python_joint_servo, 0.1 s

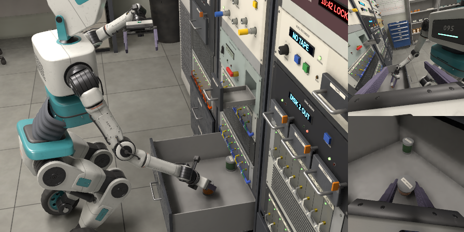R joints 15 17 1 42 -111 34 -76, 541 -333 40, 62 27 -74, 41 -91 0, 54. L joints 62 38 -37 93 -52 90 -56, 410 61 633, -33 -86 -38, -93 37 -2, 128. Torso joints 152. Camera -289 -1766 1471, 36 77 -53, 90 -44 -4
right.servo_j([0.260, 0.297, 0.015, 0.725, -1.930, 0.593, -1.332])
right.gripper.move(0.054)
left.servo_j([1.074, 0.667, -0.653, 1.617, -0.901, 1.563, -0.969])
left.gripper.move(0.128)
torso.move(0.152)

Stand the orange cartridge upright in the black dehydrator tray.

right.servo_j([0.169, 0.321, 0.017, 0.950, -2.073, 0.649, -1.113])
right.gripper.move(0.044)
left.servo_j([1.072, 0.668, -0.653, 1.618, -0.901, 1.563, -0.971])
